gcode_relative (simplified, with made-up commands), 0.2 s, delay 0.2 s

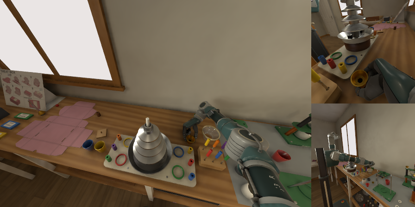R 513 -107 15, -66 -13 -74, -19 98 0, 21, tips 15 20 125, 16 69 126, 7 44 74, -10 40 66, -21 39 59. Base. Camera 137 17 607, 73 18 -66, 23 -97 0

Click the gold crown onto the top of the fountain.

G91 G1 X0.0 Y0.0 Z0.0 A0.0 B0.0 C0.0 S4.5
M100 (thumb) 1.0 12.8 -3.7
M100 (index) 1.8 -11.5 -4.7
M100 (middle) 0.0 0.0 -2.3
M100 (ring) 0.1 -0.2 -2.5
M100 (little) -0.4 0.0 -3.2
